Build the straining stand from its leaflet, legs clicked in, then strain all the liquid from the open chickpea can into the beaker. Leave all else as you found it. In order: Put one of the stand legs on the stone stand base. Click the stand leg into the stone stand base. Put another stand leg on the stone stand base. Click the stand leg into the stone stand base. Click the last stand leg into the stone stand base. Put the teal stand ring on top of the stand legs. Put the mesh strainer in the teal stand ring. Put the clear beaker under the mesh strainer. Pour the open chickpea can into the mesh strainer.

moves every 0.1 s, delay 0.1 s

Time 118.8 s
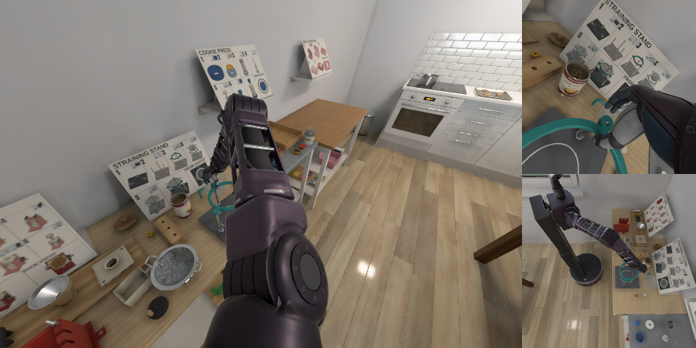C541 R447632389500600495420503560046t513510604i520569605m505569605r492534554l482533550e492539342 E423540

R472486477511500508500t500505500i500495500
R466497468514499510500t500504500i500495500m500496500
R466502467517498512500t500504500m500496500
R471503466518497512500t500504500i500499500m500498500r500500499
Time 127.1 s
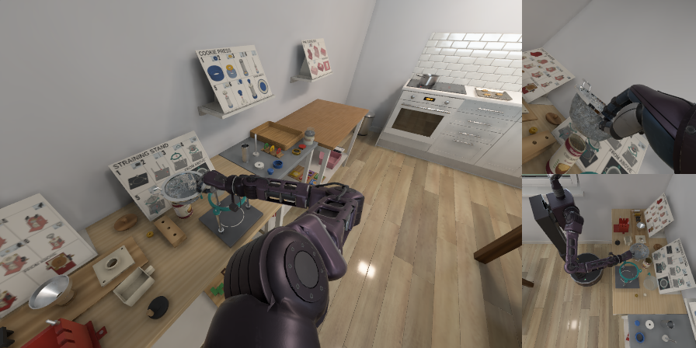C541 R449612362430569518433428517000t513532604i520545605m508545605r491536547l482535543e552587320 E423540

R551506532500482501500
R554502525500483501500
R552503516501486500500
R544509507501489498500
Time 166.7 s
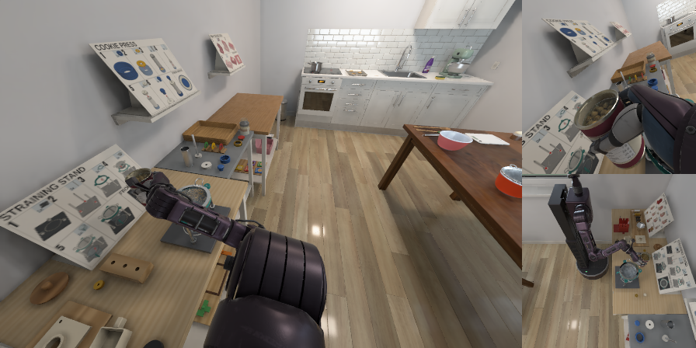C541 R407598354409538519521500598069t511499605i517582606m502580605r489580602l477577591e496619312 E423540

R554492516500499500500e554491508
R554496517e554492502
R552502518500502500500e551495494
R549506518501503499500e545496490
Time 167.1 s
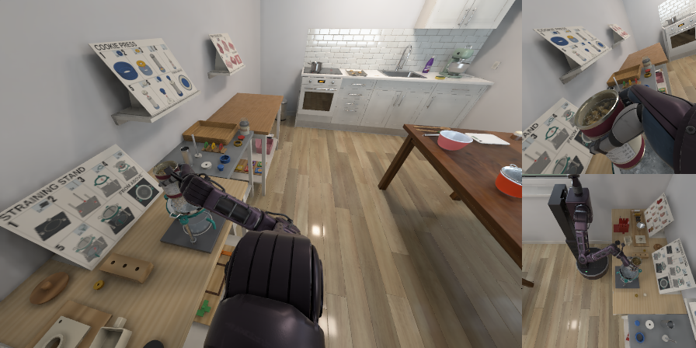C541 R427595360409538517519500598069t511499605i517582606m502580605r489580602l477577591e516616316 E423540

R536509513504503495500e533496491
R522509508507502491500e521495497
R509506504508502490500e509494502
R503504502507501491500
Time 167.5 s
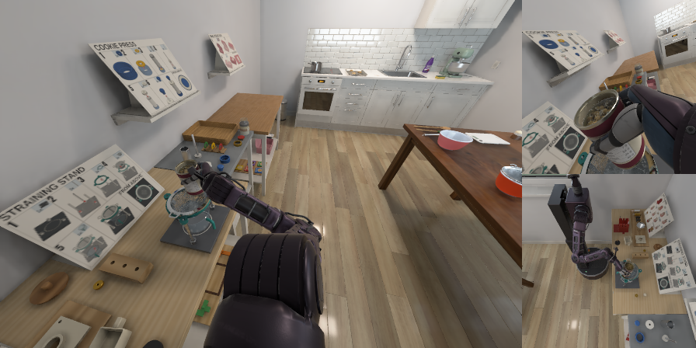C541 R439599366412543522521493597069t511499605i517582606m502580605r489580602l477577591e529614313 E423540

hold
R500500499502500497500
hold
hold
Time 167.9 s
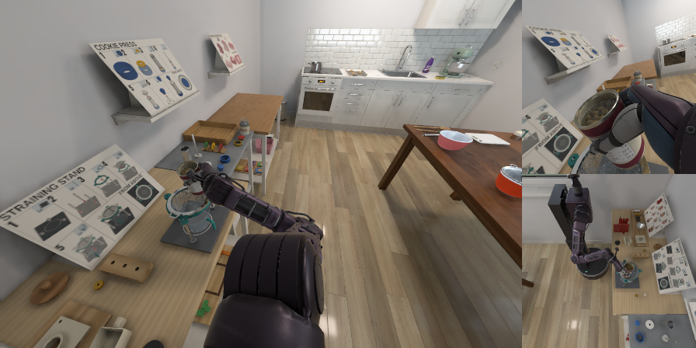C541 R440600366416548525521487597069t511499605i517582606m502580605r489580602l477577591e530613314 E423540

hold
hold
hold
R499499498
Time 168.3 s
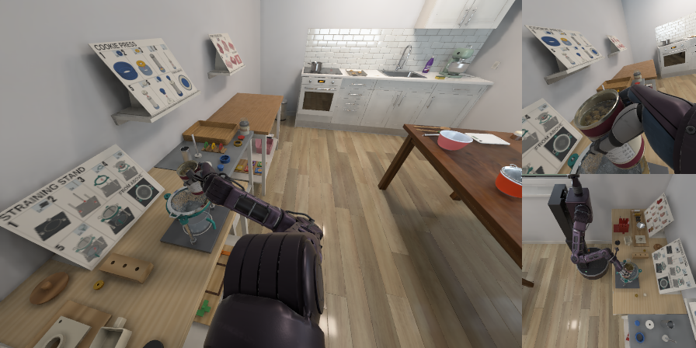C541 R440600366416548525521487597069t511499605i517582606m502580605r489580602l477577591e530613314 E423540

hold
hold
hold
hold
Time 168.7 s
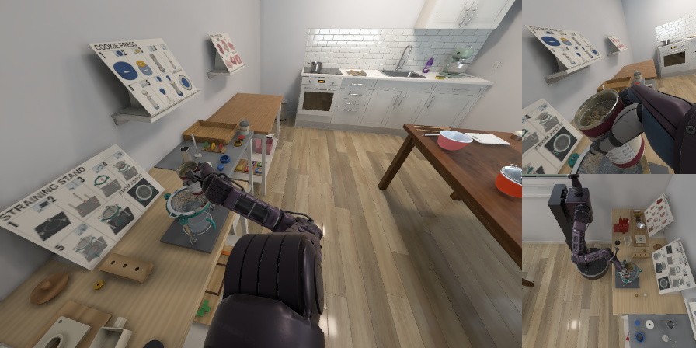C541 R440600366416548525521487597069t511499605i517582606m502580605r489580602l477577591e530613314 E423540

hold
hold
hold
hold
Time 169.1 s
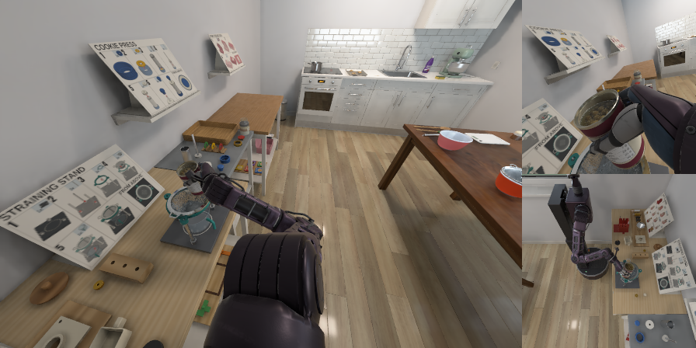C541 R440600366416548525521487597069t511499605i517582606m502580605r489580602l477577591e530613314 E423540

hold
hold
hold
hold
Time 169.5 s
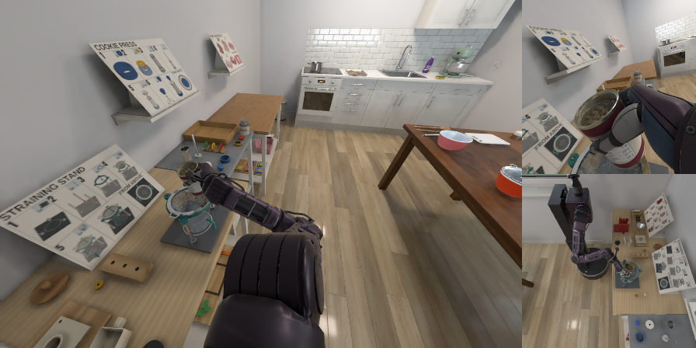C541 R440600366416548525521487597069t511499605i517582606m502580605r489580602l477577591e530613314 E423540

hold
hold
hold
hold
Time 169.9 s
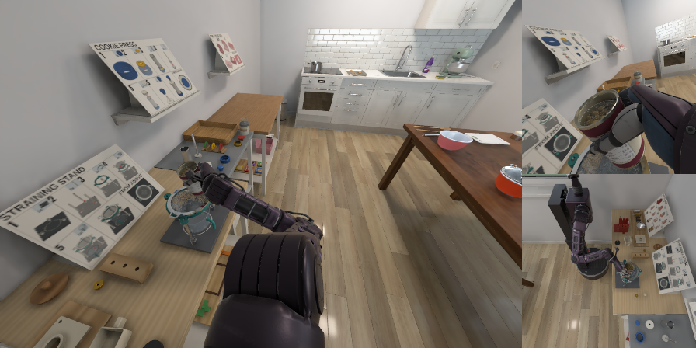C541 R440600366416548525521487597069t511499605i517582606m502580605r489580602l477577591e530613314 E423540

hold
hold
hold
hold
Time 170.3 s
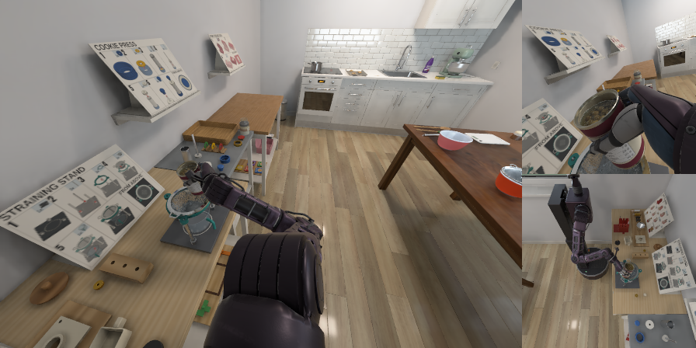C541 R440600366416548525521487597069t511499605i517582606m502580605r489580602l477577591e530613314 E423540

hold
hold
hold
hold
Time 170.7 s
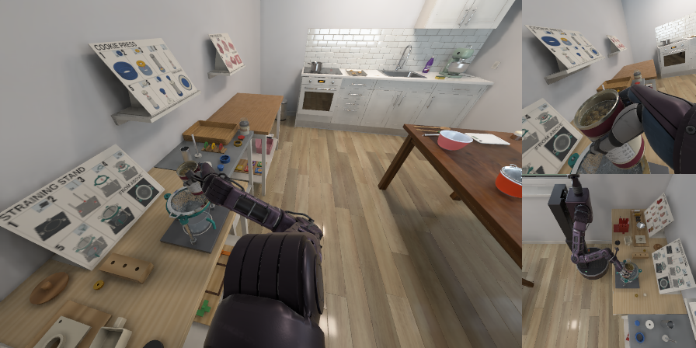C541 R440600366416548525521487597069t511499605i517582606m502580605r489580602l477577591e530613314 E423540

hold
hold
hold
hold
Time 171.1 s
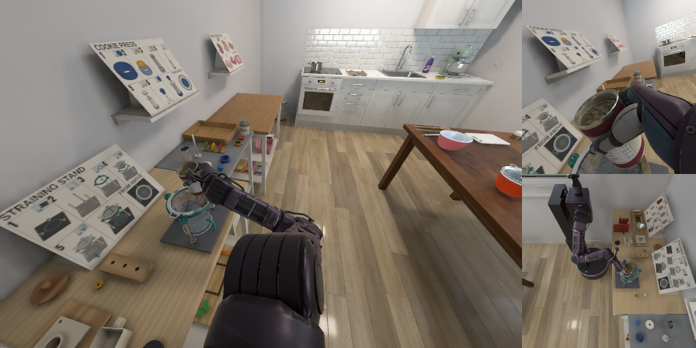C541 R440600366416548525521487597069t511499605i517582606m502580605r489580602l477577591e530613314 E423540

hold
hold
hold
hold
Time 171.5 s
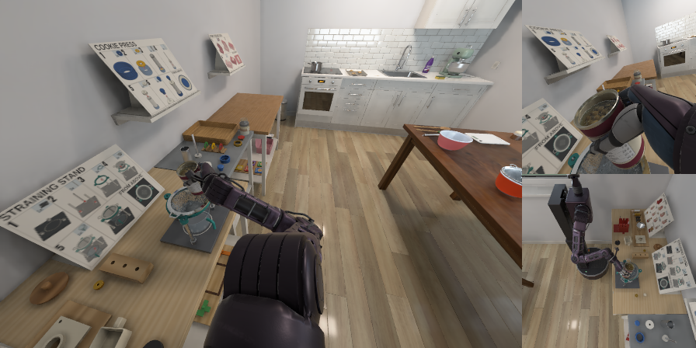C541 R440600366416548525521487597069t511499605i517582606m502580605r489580602l477577591e530613314 E423540

hold
hold
hold
hold
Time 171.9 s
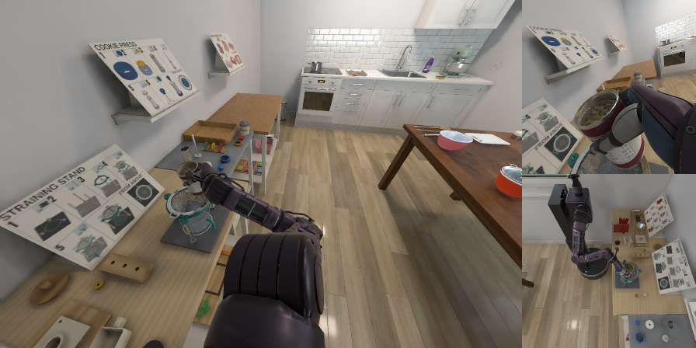C541 R440600366416548525521487597069t511499605i517582606m502580605r489580602l477577591e530613314 E423540

hold
hold
hold
hold
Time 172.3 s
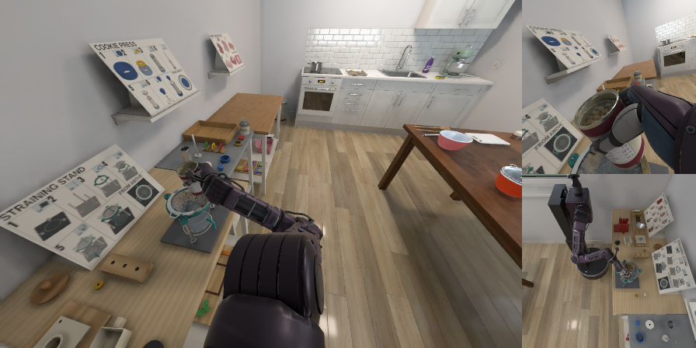C541 R440600366416548525521487597069t511499605i517582606m502580605r489580602l477577591e530613314 E423540

hold
hold
hold
hold
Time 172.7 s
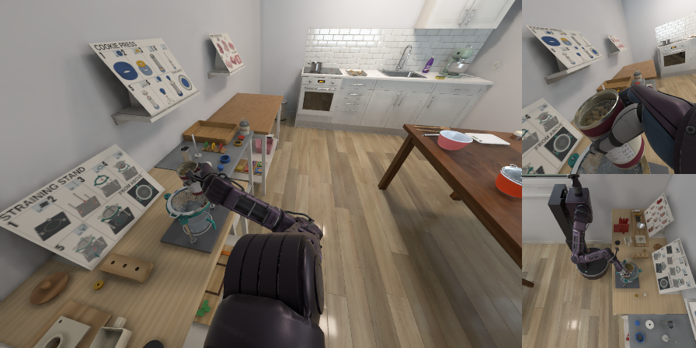C541 R440600366416548525521487597069t511499605i517582606m502580605r489580602l477577591e530613314 E423540

hold
hold
hold
R501498499503500497500
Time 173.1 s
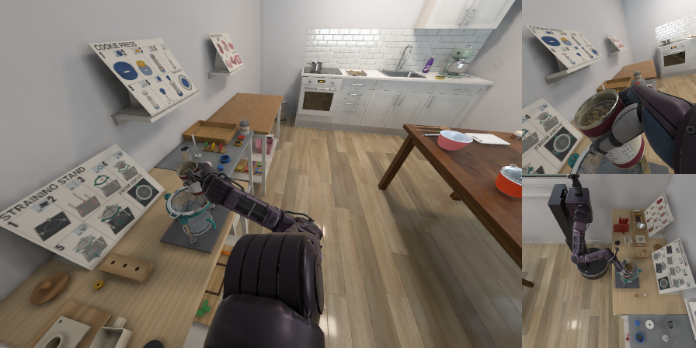C541 R440600366416548525521487597069t511499605i517582606m502580605r489580602l477577591e530613314 E423540

R502497500506500494500
R502497501509500490500
R502496501510500488500
R502497500510500487500
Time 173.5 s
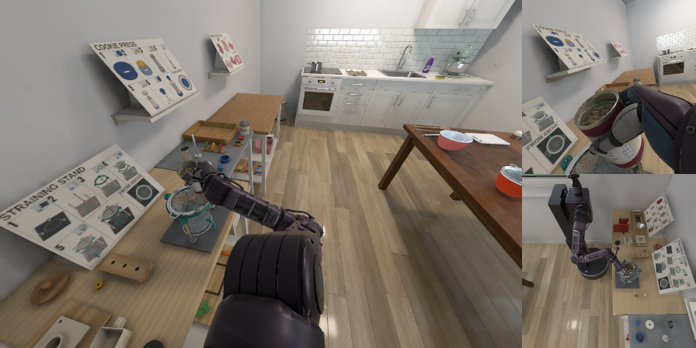C541 R440600367420553529520477595069t511499605i517582606m502580605r489580602l477577591e530611315 E423540

R502497500510500487500
R501499499511500487500e504488510
R501500500511500486500
R502503500510500486500
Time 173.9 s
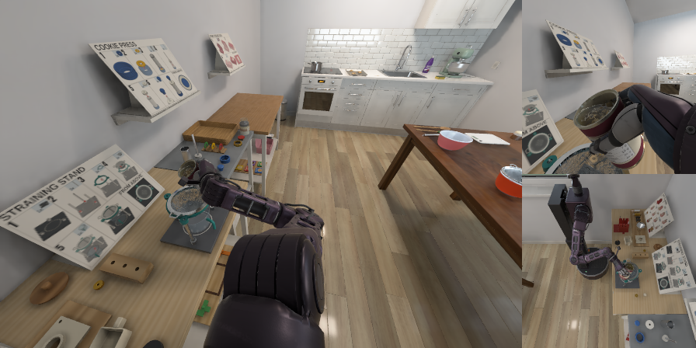C541 R441600367430561537515462591069t512499605i517582606m502580605r489580602l477577591e531608318 E423540

R503505501510500486500
R504508501510500487500
R504509501511500487500
R504511501510500486500
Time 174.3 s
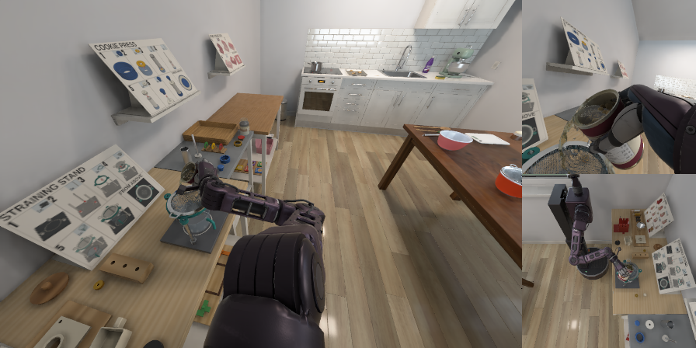C541 R443603369441567545507448585069t512499605i517582606m503580605r489579602l477577591e532605321 E423540

R503512501510500486500
R503512501510500486500e502494505
R502511500510500487500e502494505
R502509500510500487500
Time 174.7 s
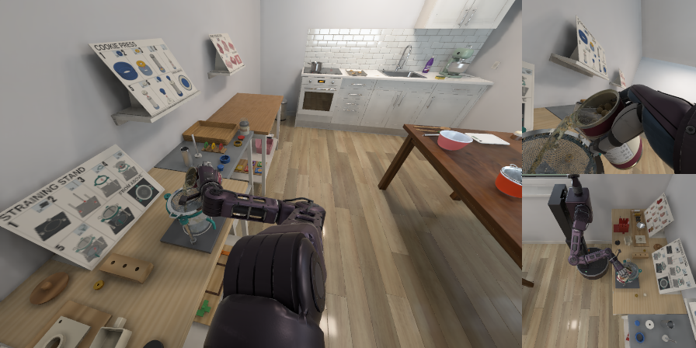C541 R445608370453570554497437578069t513499605i517582606m503579605r489579602l477577591e533603322 E423540

R501507500510500486500e498501500
R501505499511500486500e497507496
R500504499511500486500e496511493
R500502499510500487500e496512492
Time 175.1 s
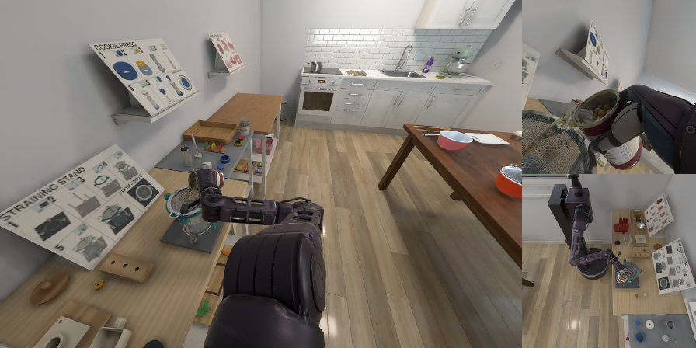C541 R446611371466569564485429569069t513499605i517582606m503579605r489579602l477577591e532603322 E423540

R499501498510500487500e495511492
R499500498510500487500e495512491
R498500497510500487500e495512490
R498500497509500488500e494511491
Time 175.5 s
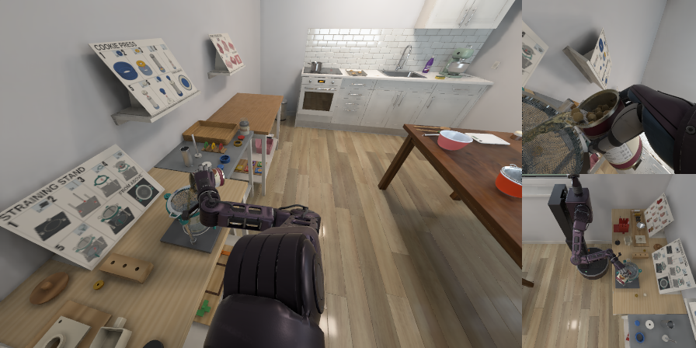C541 R446612371477565572472424559069t513499605i517582606m503579605r489579602l477577591e530608319 E423540

R497499497508500489500
R497499496508500490500e495507495
R496498496508500490500e494509493
R496499495508500489500e495508494
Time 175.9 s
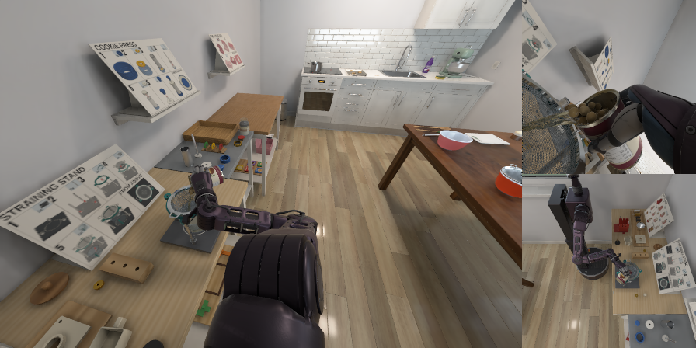C541 R445612370486560579462423551069t514499605i517582606m503579605r489579602l477577591e528611316 E423540

R496499496508500489500
R496499496508500489500
R495499496508500490500e496502499
R495498495508499490500e494507494
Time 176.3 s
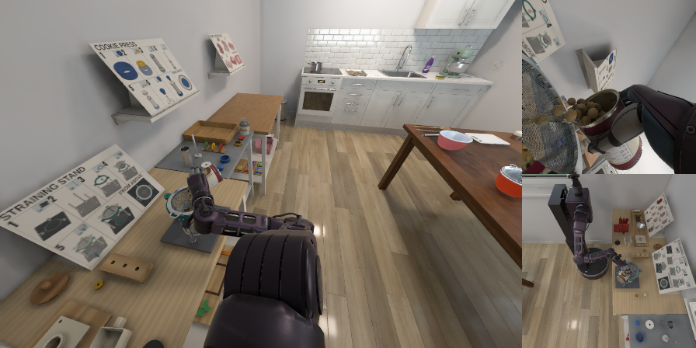C541 R444611369494553585451425544069t514499605i517582606m503579605r489579602l477577591e526613315 E423540

R495498495508499490500
R495498495508500489500
R495498495508500489500
R495498496507500490500
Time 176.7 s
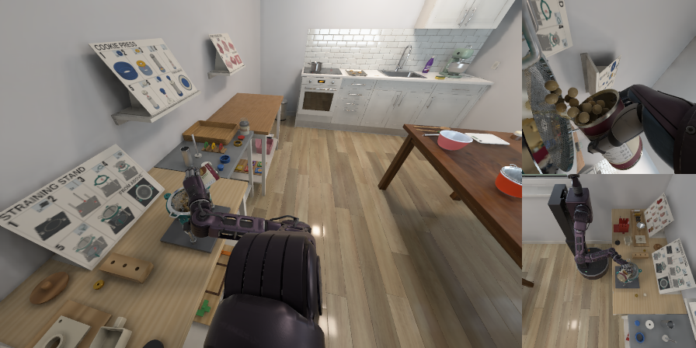C541 R442610368500544590441428536069t514499605i517582606m503579605r489579602l477577591e524615314 E423540

R496498496507500492500e497502498
Re497503496
R499499498502500498500
hold
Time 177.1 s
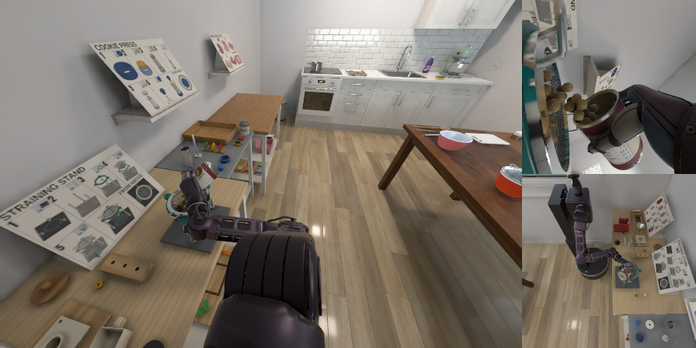C541 R441610367504537593434431531069t514499605i517582606m503579605r489579602l477577591e523615314 E423540

hold
hold
hold
hold
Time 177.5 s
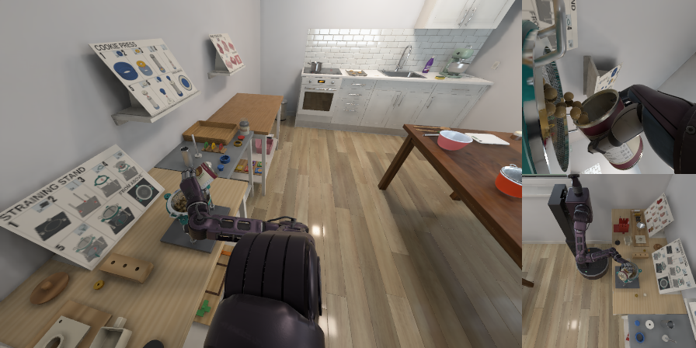C541 R441610368504537593434431530069t514499605i517582606m503579605r489579602l477577591e523615314 E423540

hold
hold
hold
hold
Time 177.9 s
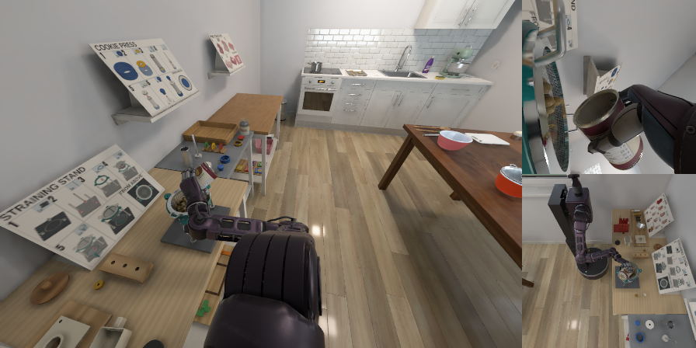C541 R441610368504537593434431530069t514499605i517582606m503579605r489579602l477577591e523615314 E423540

hold
hold
hold
hold
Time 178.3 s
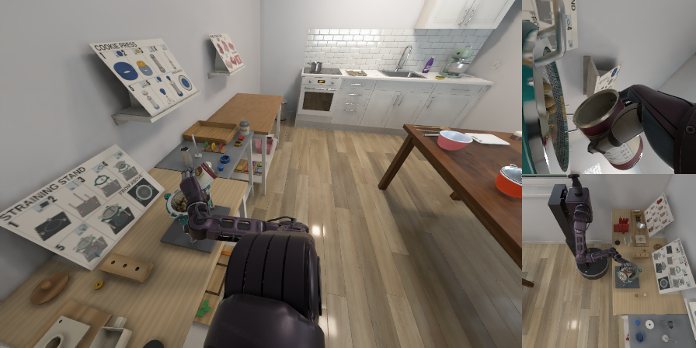C541 R441610368504537593434431530069t514499605i517582606m503579605r489579602l477577591e523615314 E423540

hold
hold
hold
hold
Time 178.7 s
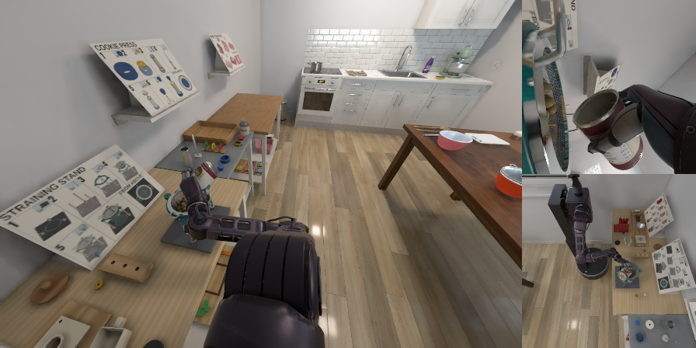C541 R441610368504537593434431530069t514499605i517582606m503579605r489579602l477577591e523615314 E423540

hold
hold
hold
hold
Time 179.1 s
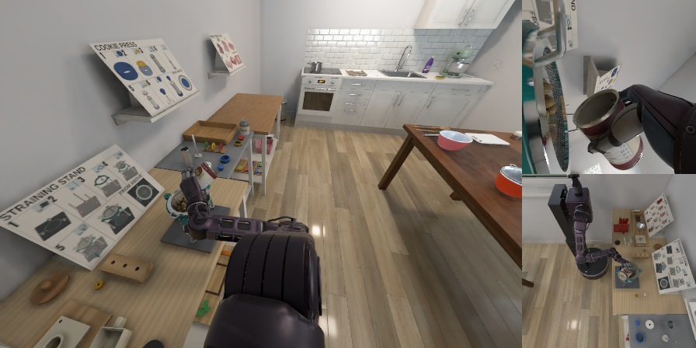C541 R441610368504537593434431530069t514499605i517582606m503579605r489579602l477577591e523615314 E423540

hold
hold
hold
hold
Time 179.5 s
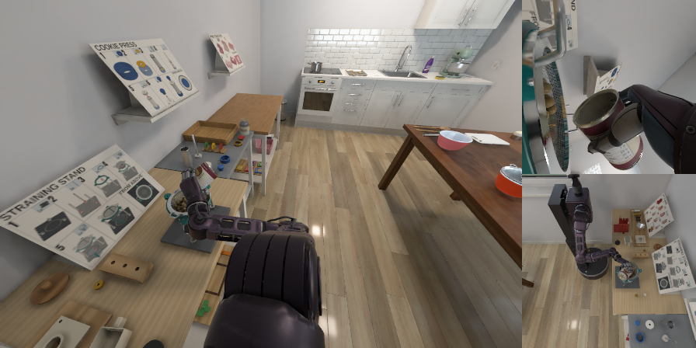C541 R441610368504537593434431530069t514499605i517582606m503579605r489579602l477577591e523615314 E423540

R501500500497500504500
R503499501494500508500
R506499503490500513500
R507498505488501515500
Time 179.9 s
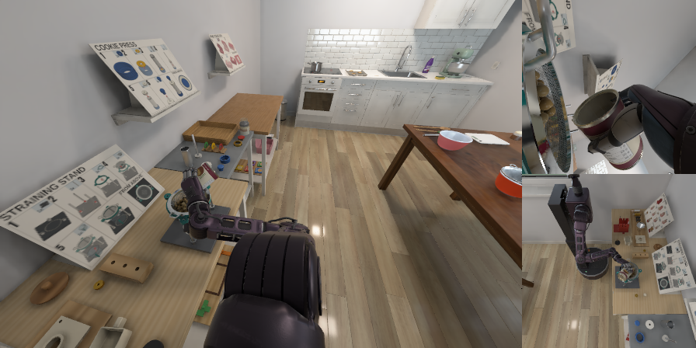C541 R442610368501542591439429534069t514499605i517582606m503579605r489579602l477577591e523616314 E423540

R508498505487501517500
R507497504487501517500
R505496503487500518500
R504496503487500518500
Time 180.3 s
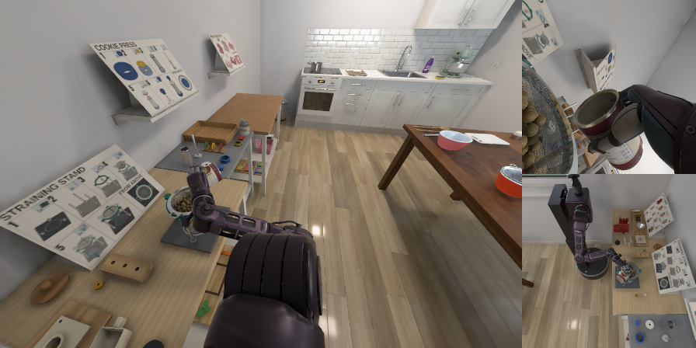C541 R444610370491556582455424547069t514499605i517582606m503579605r489579602l477577591e524617311 E423540

R503496502487500518500e501502497
R503495501487501518500
R502493500486500518500
R501492500486500518500
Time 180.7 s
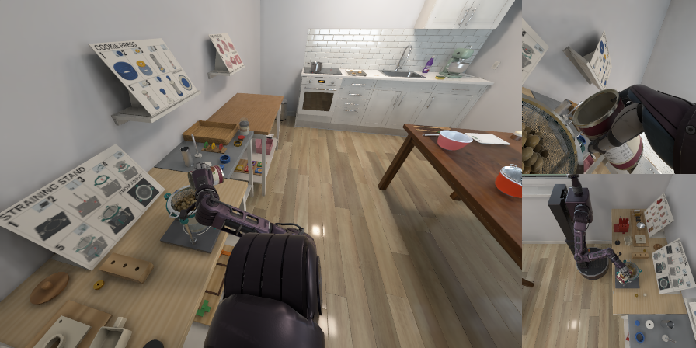C541 R445609371477566572474425560069t514499605i517582606m503579605r489579602l477577591e525618309 E423540

R499490499487500517500
R498488498487500517500
R497486497487500517500
R497486497487500518500
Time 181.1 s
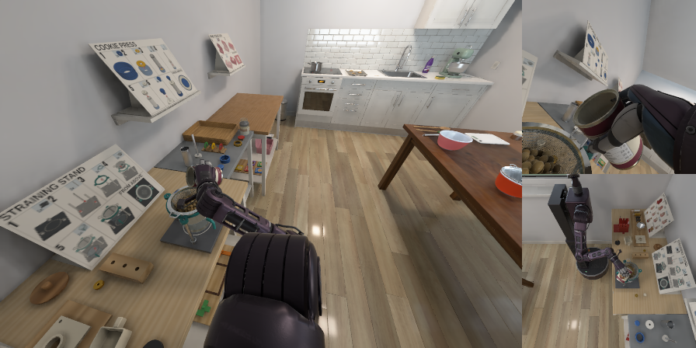C541 R445605370461570559490433573069t514499605i517582606m503579605r489579602l477577591e523620308 E423540

R497486497487500518500e491502500
R497488497486500518500e491502500
R496490497486500518500e491503499
R496492496487500518500
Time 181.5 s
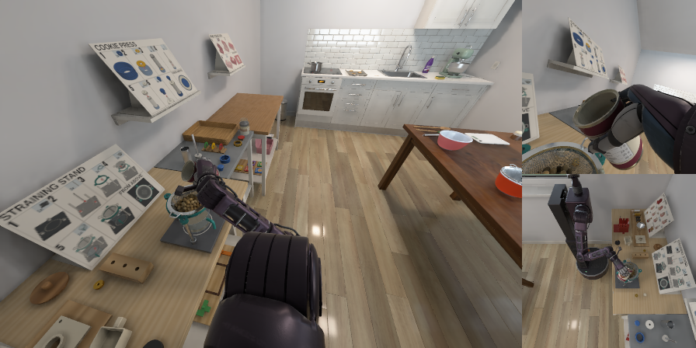C541 R443600369444569547504446584069t513499605i517582606m503579605r489579602l477577591e520621307 E423540

R495493496487500517500
R493495496487500517500
R483497496487500516500
R471499495489500514500
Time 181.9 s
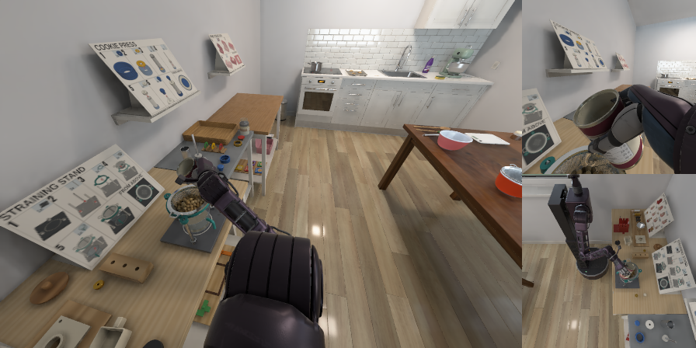C541 R440598368429561535515464592069t513499605i517582606m503579605r489579602l477577591e515623305 E423540

R455500490491499511500
R445500485493499508500t501527500r500496500e453502495
R440501478494499507500e450501490
R440504475495499507500e452501483
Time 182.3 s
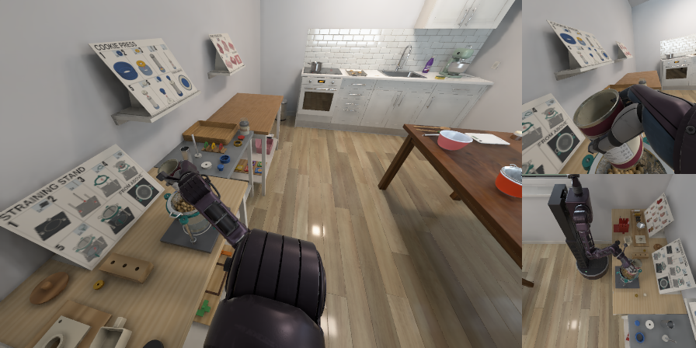C541 R423598364421554528518477596069t513499605i517582606m503579605r489579602l477577591e501625303 E423540

R442511474495500508500e455502475
R444517475495501508500e460501473
R447526477495503507500e470499479
R449533479496504507500e477497486
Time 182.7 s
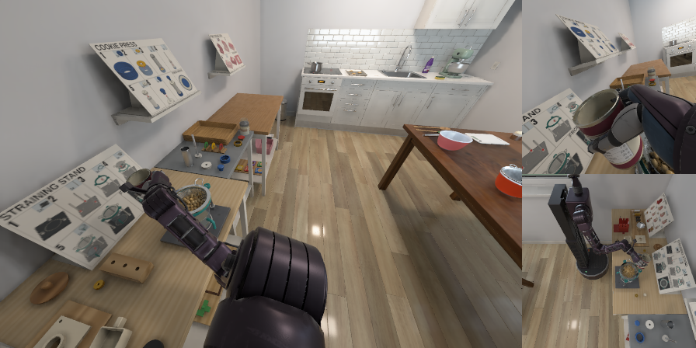C540 R402602355416548525521486597069t514499605i517582606m503579605r489579602l477577591e483625295 E423540

R453541482497506506500e482496492
R458546484497507506500e484495497
R465551484497509506500e484493500
R471554484496511506500e483491501
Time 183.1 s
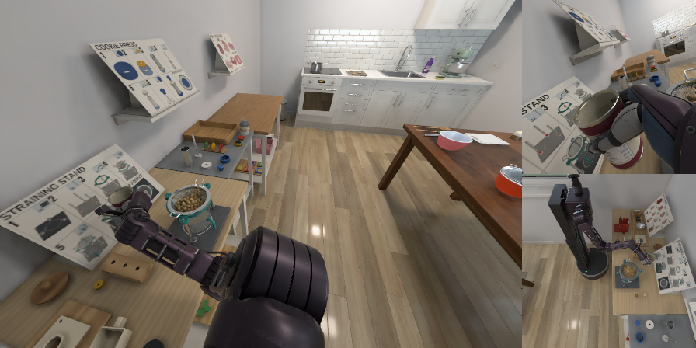C540 R384618349415543530529492595069t514499605i517582606m503579605r489579602l477577591e475624291 E423540

R479557482496512505500e480492495
R486558482497513505500e477492487
R493552485498509504500
R498543490499506502500
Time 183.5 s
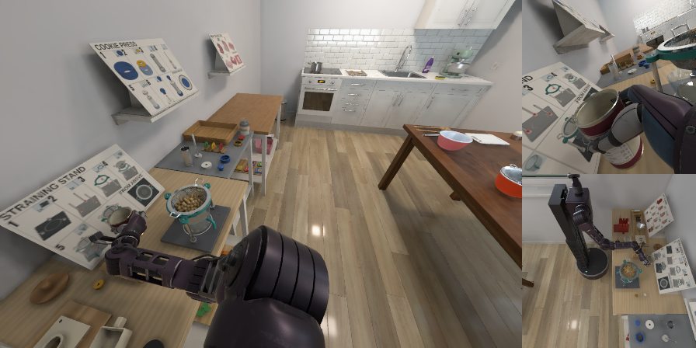C541 R376639343417538541544498590069t514499605i517582606m503579605r489579602l477577591e468621289 E423540

R501531495
R501521498499501500500
R501510499
hold
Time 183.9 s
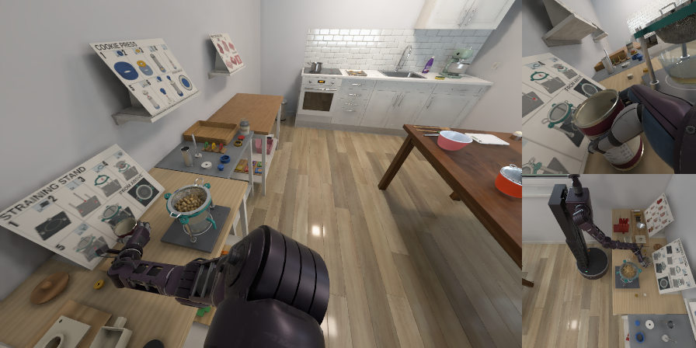C540 R376650341418537544547499588069t514499605i517582606m503579605r489579602l477577591e463619287 E423540

hold
hold
Rt500520501i499491502m500492500r500497500
Rt500507501i500497501m500497500r500499500
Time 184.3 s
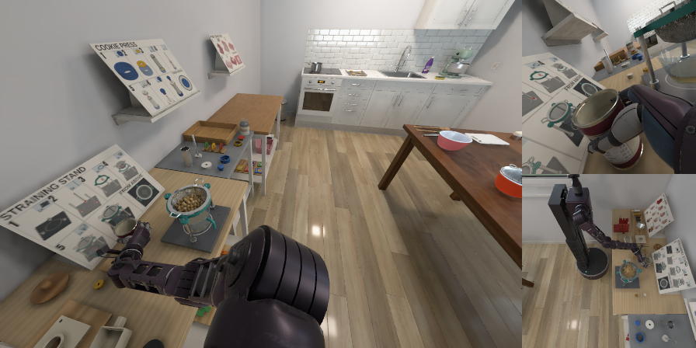C540 R375651342418537544547499588069t514499605i518582606m503579605r489579602l477577591e463619287 E423540

Rt500499500i500501500m500501500r500501500l500501500
Rt500498500i500501500m500503500r500503500l500503499
R500501499t500497500i500503499m500506500r500506500l500505498
Rt498487494i499512494m500517496r500515497l499516491
